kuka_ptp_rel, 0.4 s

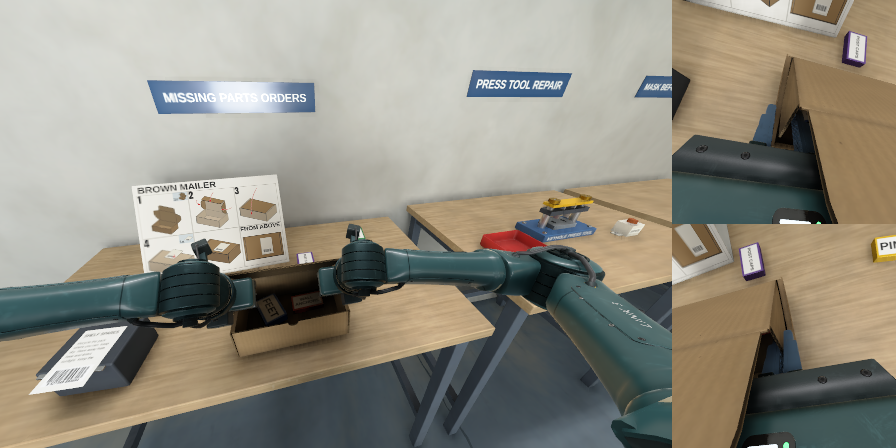R joints 75 40 -80 123 -137 90 80, 486 -120 114, 62 0 -79, -2 -100 -2, 2. L joints 93 37 -98 121 -130 81 90, 488 105 117, 61 0 -79, 0 -100 0, 24. Torso joints 333. Base. Camera 117 -21 488, 85 -21 -48, -24 -97 0

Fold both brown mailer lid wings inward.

R: PTP_REL {A1 0.07, A2 -0.03, A3 0.05, A4 -0.01, A5 0.10, A6 0.06, A7 -0.03}
R: GRIP(0.0)
L: PTP_REL {A1 3.12, A2 2.64, A3 1.07, A4 8.04, A5 3.04, A6 4.13, A7 3.25}
